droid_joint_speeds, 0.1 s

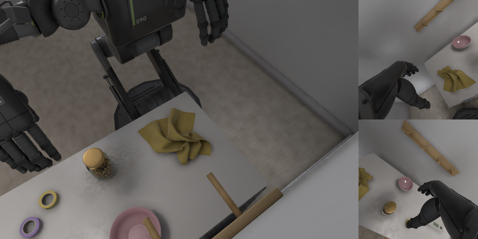R joints 34 95 13 117 95 -86 28, 402 -407 266, 0 2 -100, 100 2 0, 90, tips 15 -6 124, 21 98 126, 4 100 125, -12 100 122, -28 99 105. L joints 145 14 -83 109 99 -94 95, 369 -39 319, 0 0 -100, -100 3 0, 90, tips 15 6 124, 21 -98 126, 4 -99 125, -12 -100 122, -28 -99 105. Torso joints 168. Camera 725 -305 660, -45 27 -85, 57 82 -3

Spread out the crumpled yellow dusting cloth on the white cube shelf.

[0.11, -0.51, -0.05, 0.38, -0.11, -0.09, 0.14, 0.28, 0.001, 0.057, -0.003, 0.000, -0.051, -0.004, 0.000, -0.049, 0.000, 0.000, -0.050, 0.000, 0.000, 0.000, 0.000, -0.33, 0.07, -0.08, 0.29, -0.36, 0.35, -0.22, 0.29, 0.001, -0.047, -0.003, 0.000, 0.051, -0.004, 0.000, 0.046, 0.000, 0.000, 0.046, 0.000, 0.000, 0.000, 0.000, 0.000]
